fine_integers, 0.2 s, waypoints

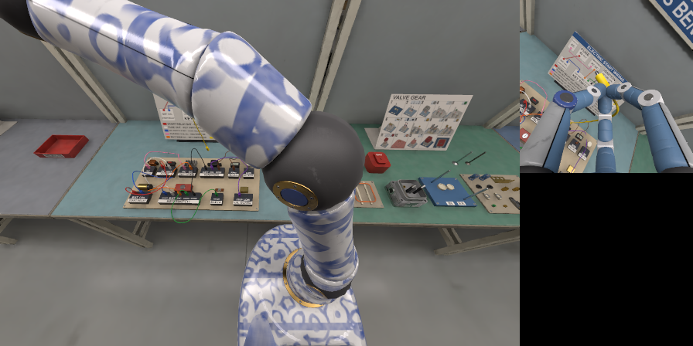R 487 437 633, 90 23 -37, 28 -96 8, 0, tips 0 -8 147, 7 4 144, -8 2 144. Base. Head 0 55. Camera 12 151 771, 57 0 -82, 0 -100 0
48674,43702,63313,-24990,-4241,-17051,16,0,-821,14725,661,427,14392,-787,214,14405,0,0,0,-2,9603

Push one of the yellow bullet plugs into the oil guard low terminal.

48689,43707,63312,-24996,-4238,-17054,0,0,-491,14631,-528,-3,13618,352,13,13787,-125,-887,1,-4,9603
